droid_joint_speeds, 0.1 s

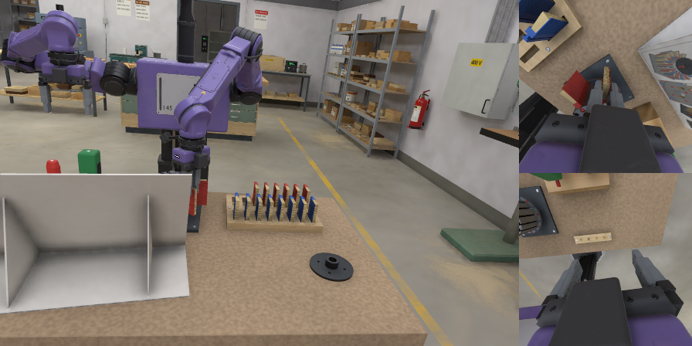R joints 148 80 58 125 -20 -132 94, 370 -318 289, 0 0 -100, 0 -100 0, 94. L joints 131 -10 26 80 0 -62 94, 538 28 121, -1 0 -100, 67 -74 -1, 15. Torso joints 781. Base. Camera 1401 19 515, -91 21 -36, 18 98 10

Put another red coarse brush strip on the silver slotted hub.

[-0.01, 0.00, 0.00, 0.01, -0.02, 0.02, -0.01, 0.00, 0.17, 0.15, 0.17, -0.03, -0.01, -0.34, 0.17, 0.84, 0.005, 0.000, 0.000, 0.00]
